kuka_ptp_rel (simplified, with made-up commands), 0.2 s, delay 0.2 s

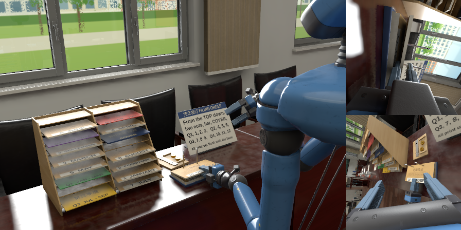R joints 4 32 121 50 -105 -150, 589 -87 1031, 49 70 -51, 25 -68 -69, 94. L joints -25 -3 106 -53 -32 142, 605 70 806, 99 0 -12, 12 0 99, 17. Torso joints 501. Base. Camera -483 953 1509, 79 -53 -30, -57 -82 -3

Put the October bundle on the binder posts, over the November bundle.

R: PTP_REL {A1 -0.01, A2 -0.01, A3 0.12, A4 0.00, A5 -0.05, A6 0.06}
L: PTP_REL {A1 -0.99, A2 -1.74, A3 1.85, A4 -1.01, A5 -0.83, A6 0.93}
L: GRIP(17.3)
